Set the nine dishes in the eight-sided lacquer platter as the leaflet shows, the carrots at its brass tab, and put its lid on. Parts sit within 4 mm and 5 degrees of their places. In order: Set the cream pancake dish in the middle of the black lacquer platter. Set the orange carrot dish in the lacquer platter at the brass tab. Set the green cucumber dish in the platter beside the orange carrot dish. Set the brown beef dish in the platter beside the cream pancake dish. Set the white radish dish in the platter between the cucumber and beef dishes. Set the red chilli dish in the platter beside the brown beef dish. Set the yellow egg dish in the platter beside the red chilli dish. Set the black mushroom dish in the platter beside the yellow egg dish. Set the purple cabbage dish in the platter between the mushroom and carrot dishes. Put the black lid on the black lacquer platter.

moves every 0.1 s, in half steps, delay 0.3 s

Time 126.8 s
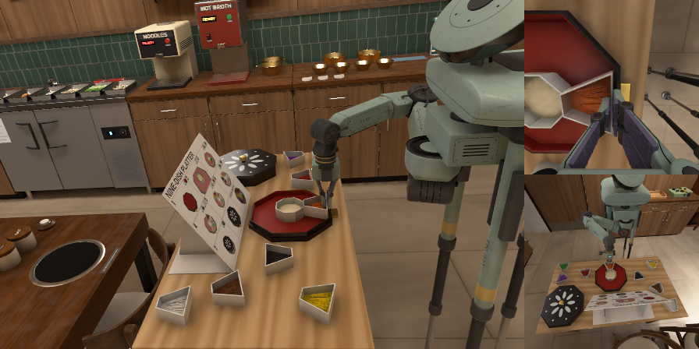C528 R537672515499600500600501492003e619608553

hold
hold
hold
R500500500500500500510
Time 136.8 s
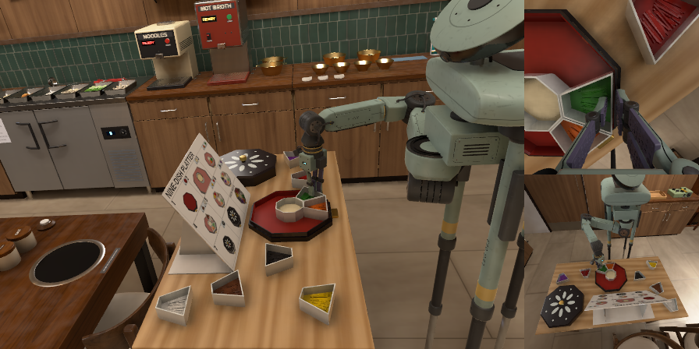C528 R529673538499600499575502566014e619613555

R480462467500506500500e470480500
R467480443499508498506
R452494414499512498500
R440498396500514500500
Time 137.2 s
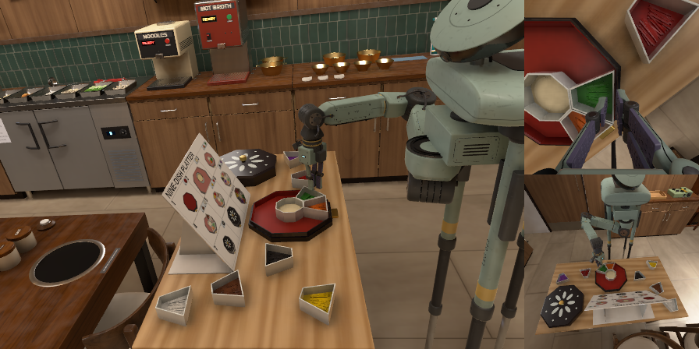C528 R528665537498600499576502565014e618610554

R435502385500516500500
R432502380500516500500e376498496
R433500382500516500500e369508488
R432500380500518500500e367502475
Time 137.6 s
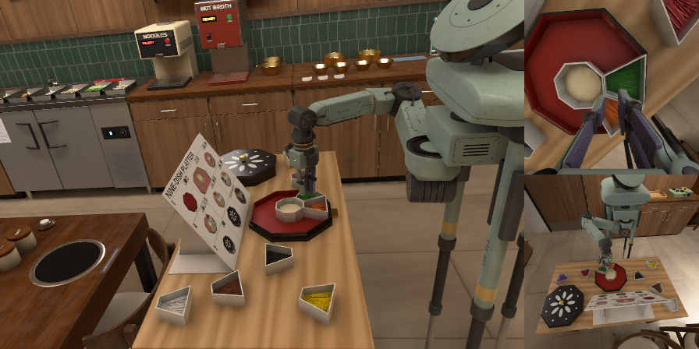C528 R517663517499600499582501558020e597602554

R434500383500518500500e369510465
R434500383498516501500e375510455
R431500383498516501500e381498441
R432500384501516502500
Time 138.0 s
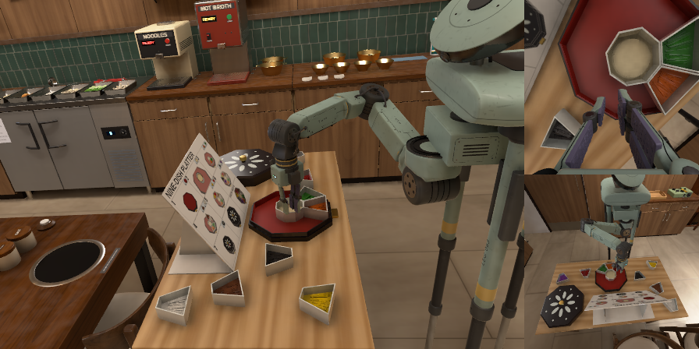C528 R503663492500600500588500547020e569604549

R433498382501516502500e393498421
R433500382499516503500e392522417
R432504384498516501500e404522413
R434508388498516501500e415512404
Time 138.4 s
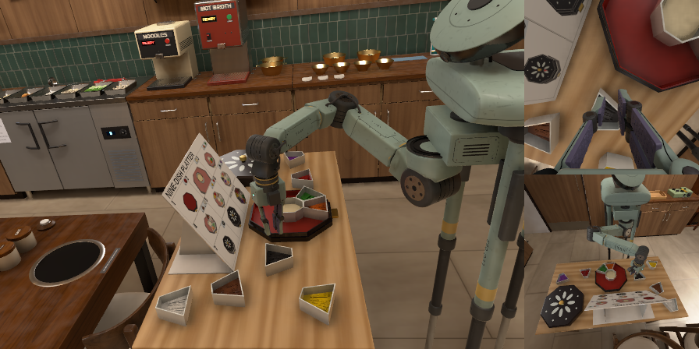C528 R489663467501600500593499536020e544603534

R443512401501514502500e433508411
R454516422501512502500
R470514452499508503500
R484508479
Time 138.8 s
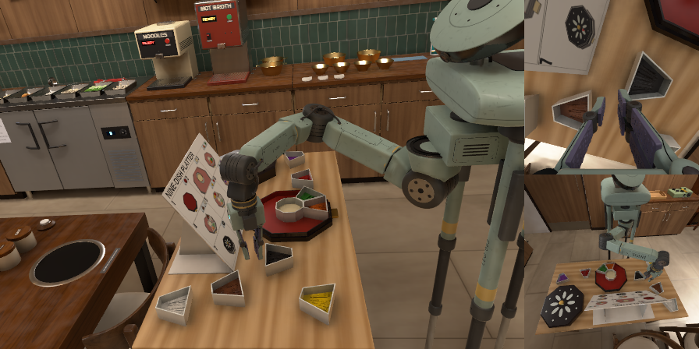C528 R476664443501600500597499525020e525606514

R493504495
hold
hold
hold
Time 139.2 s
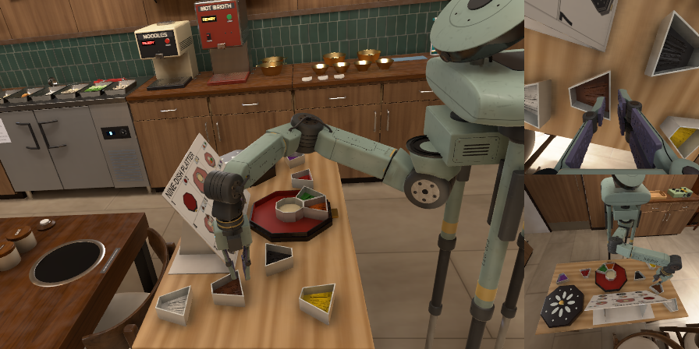C528 R471666433501600500598499521020e521607508

hold
hold
hold
R501500502
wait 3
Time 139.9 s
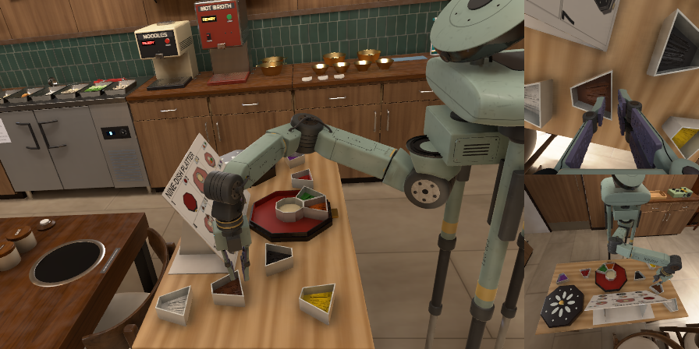C528 R470666433500600500598500521020e522607508

R500510500
R499520498
R499532498
R500536500
R500530500
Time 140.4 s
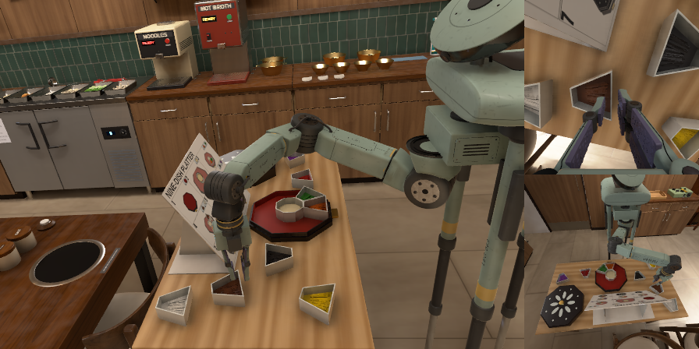C528 R470668434500600500598500521020e521608508

R500520500500500500480
R500510500
R500506500
hold
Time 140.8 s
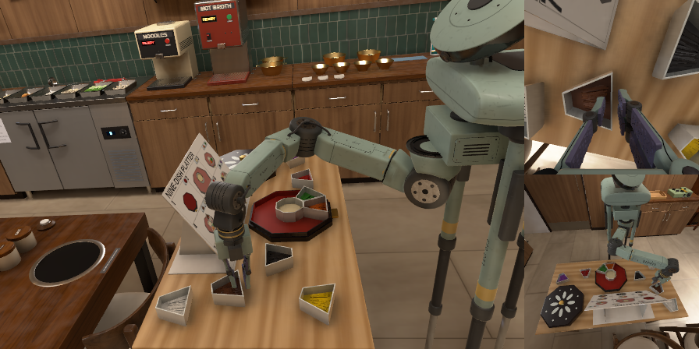C528 R470674433500600500598500521020e521611508

hold
hold
R500498500
R500490500
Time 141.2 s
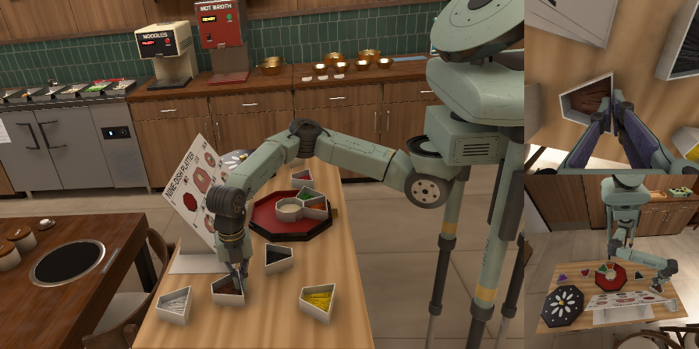C528 R470675433500600500598500521003e521611508

R500478500
R500450500
R503426501
R510424511500492500500
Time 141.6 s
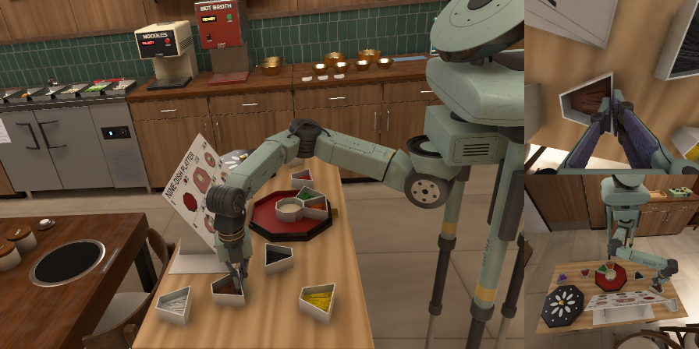C528 R470674433501600500598500521003e521610508

R520440525500482500500
R537464553500466500500
R549486580500450500500
R553498605499438498500e562522596
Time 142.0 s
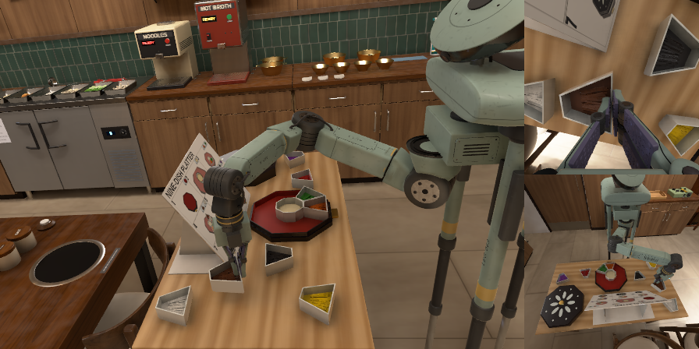C528 R472660435500600500597500525003e524604510

R550500621499432498500e570532599
R543500629499428498500e577536595
R534500633501428497500e577536581
R525502636502426499500e583526571
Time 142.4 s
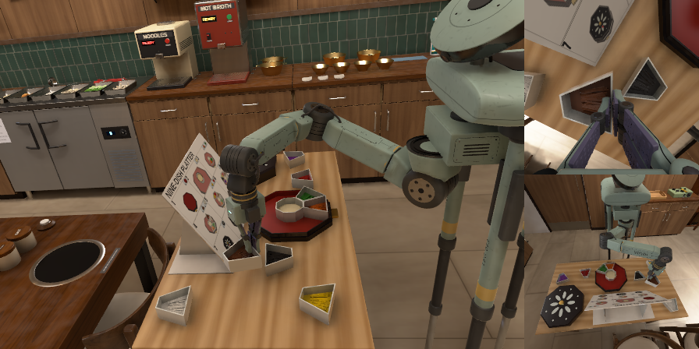C528 R480657450500600499584501554003e533605524

R518502640500426500500e589510561
R510500639499426498500e584498548
R506500639499426498500e579492538
R499500634500428500500e562502528
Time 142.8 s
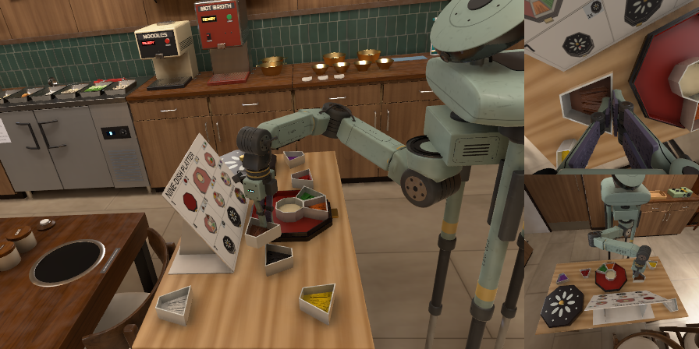C528 R488657481500600499540501592003e554612545

R495500636501428502500e556494520
R491502636500428500500e544498515
R489504633500430500500
R489512612498440501500
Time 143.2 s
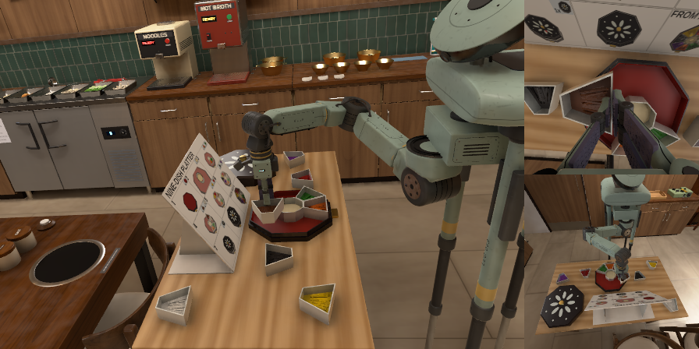C528 R489657510501600498487502599003e569612552

R489516590501452502500
R492514558501468502500
R496508527500482500500
R498504508
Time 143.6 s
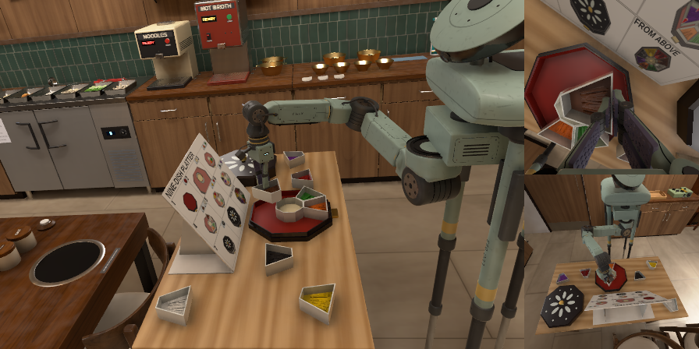C528 R487658534501600498448503585003e573614554

R498500501
hold
hold
hold
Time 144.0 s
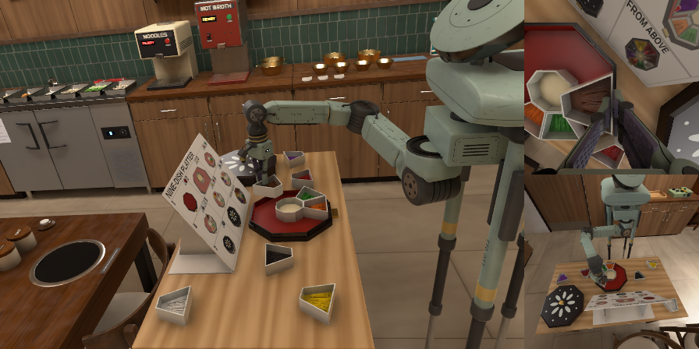C528 R486661542501600498435502576003e573616554

hold
hold
R501498497
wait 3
R497512499
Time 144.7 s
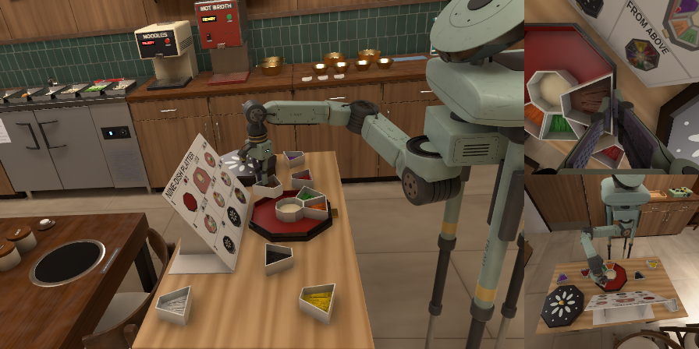C528 R486660541501600498435502576003e573616554

R497522499
R501526497
R503522496
R504520495
R503520496
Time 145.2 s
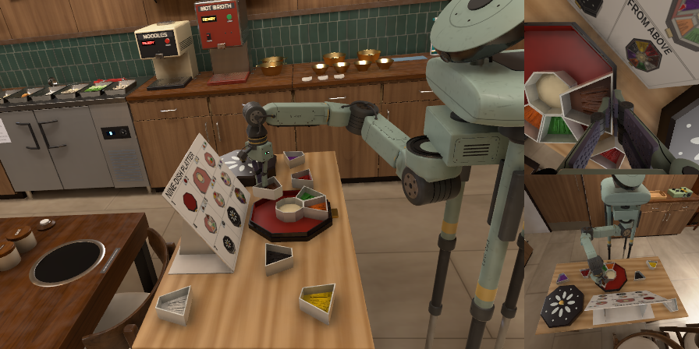C528 R485663541501600498435502576003e573617554

R503520496
R501520497
R500520500
R500518500
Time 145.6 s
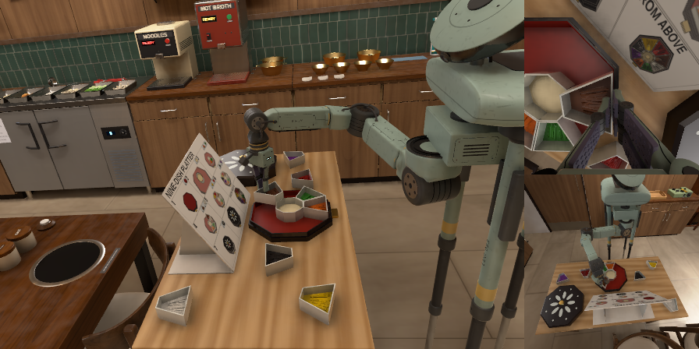C528 R486668541501600498435502576003e574620555

R500514500
R500510500
hold
hold
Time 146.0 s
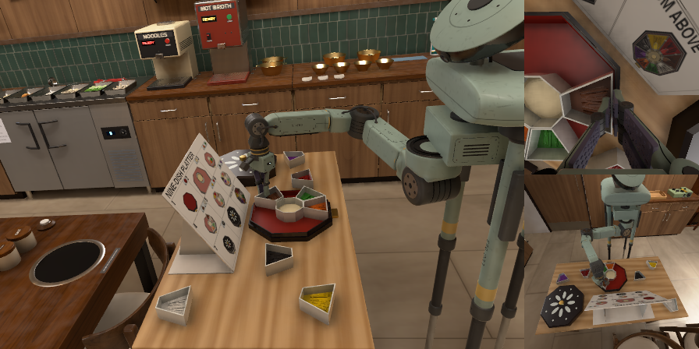C528 R486672540501600498435502576003e574622555

R500500500500500500510
R500500500500500500508
hold
hold
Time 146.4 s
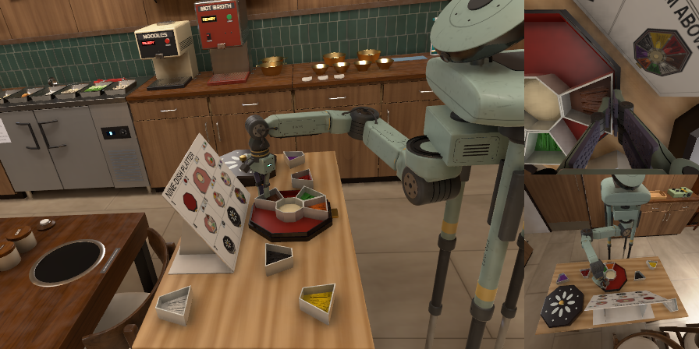C528 R486673540501600498435502576003e574622556

hold
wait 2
R500488500
R502474499
R502456495500502500500
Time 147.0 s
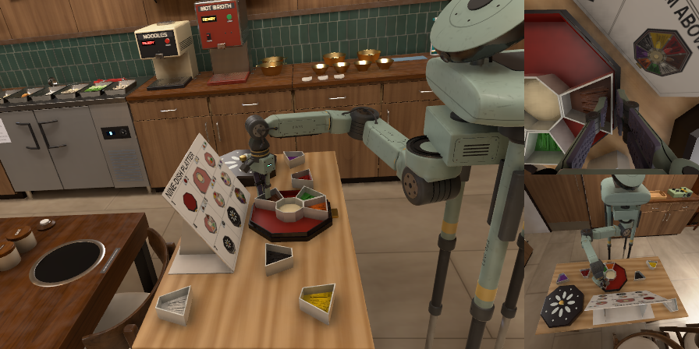C528 R486673540501600498435502576014e574622555

R501448484500508500500
R497462456500520500500
R496484425502534499506
R495496392502550499500
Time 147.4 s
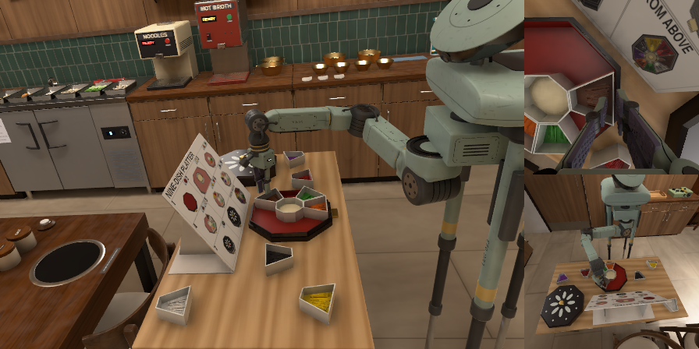C528 R486665539501600498437502577014e574618555

R493498370500560500500
R490500361500564500500
R490500361500564500500
R486502358498566501500e432478461
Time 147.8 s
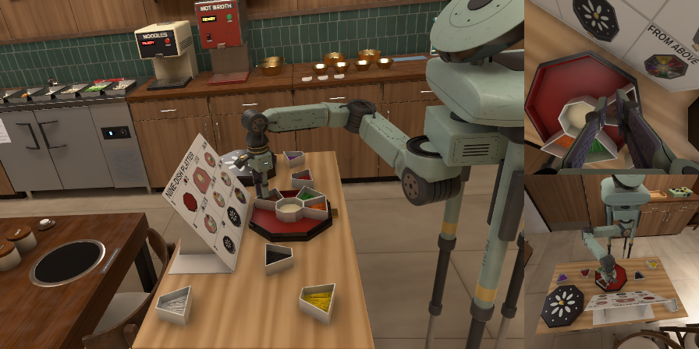C528 R485663518501600499465501594014e568614552

R483500357498568501500e426480453
R479500362500566500500e422474442
R474500357500566500500
R469500365498566501500
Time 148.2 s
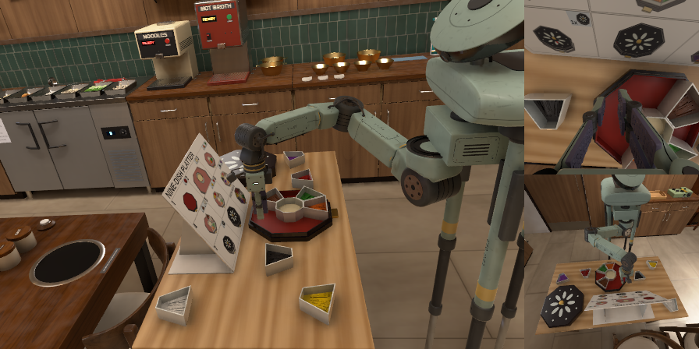C528 R483663492500600499506501600020e558609546

R463498361498568501500e415492416
R456498365498568501500e410510407
R447502370500566500500e417512399
R434502374500566500500
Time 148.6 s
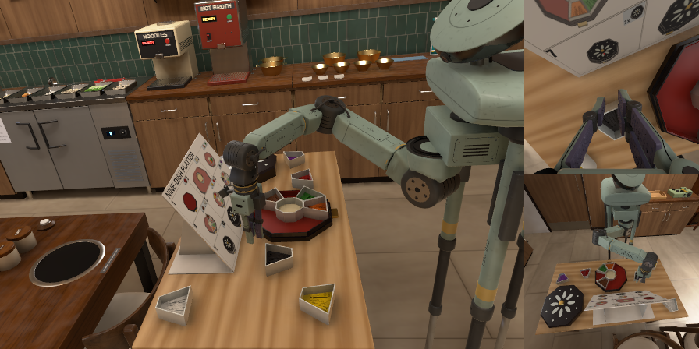C528 R477663459500600499557501582020e536603527

R422500387501564502500
R404502404499566503500
R389506423499564503500
R392512455501556502500
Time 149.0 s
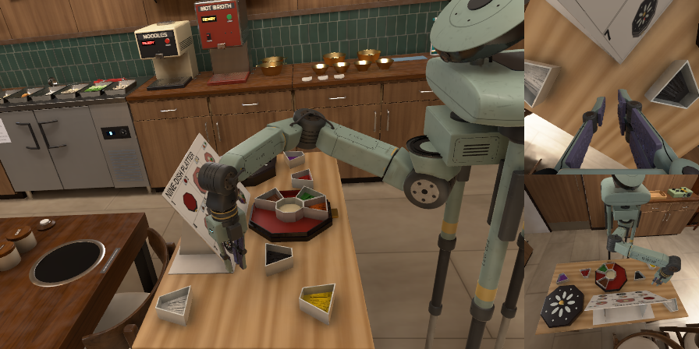C528 R464663433501600500588499547020e520605503

R408516481502544504500
R438514499500528504500
R467510506500516504500
R486504507
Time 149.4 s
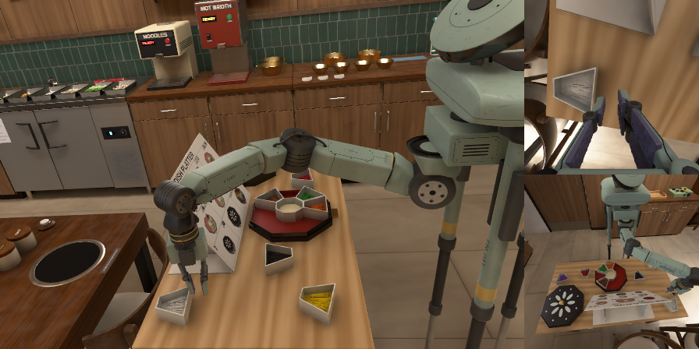C528 R444665421502600500599498511020e513608482

hold
R498500501
R498500501500500500500
hold
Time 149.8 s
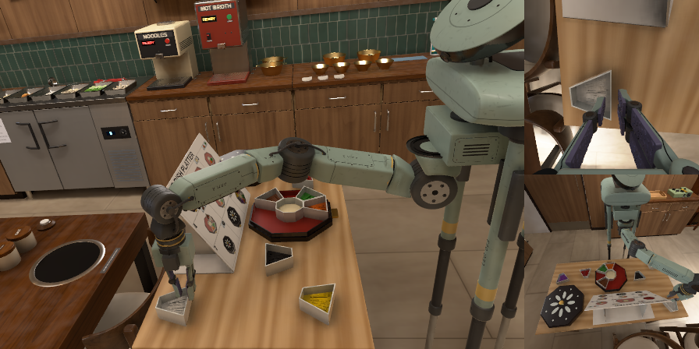C528 R438666421500600500600500501020e511611474

hold
R498510501
R498522501
R500534500
